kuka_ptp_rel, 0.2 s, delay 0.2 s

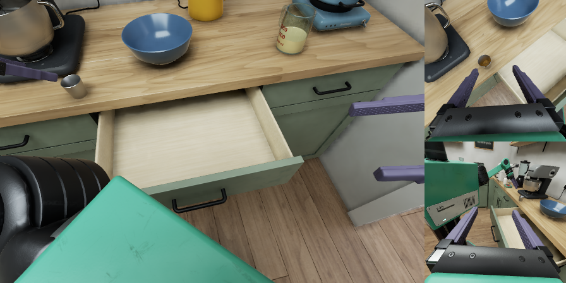R joints 45 44 -33 97 -40 93 -67, 329 -52 1158, -49 85 -18, 87 50 0, 80. L joints 119 146 -79 102 -85 87 -35, 217 564 1066, 65 14 -75, 19 -98 -2, 80. Torso joints 746. Camera 110 38 1364, 45 29 -84, 54 -84 0

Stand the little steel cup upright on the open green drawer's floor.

R: PTP_REL {A1 -0.05, A2 0.04, A3 0.04, A4 0.06, A5 0.01, A6 -0.01, A7 -0.01}
L: PTP_REL {A1 1.16, A2 -1.30, A3 -5.76, A4 -3.18, A5 -2.04, A6 -5.36, A7 0.65}
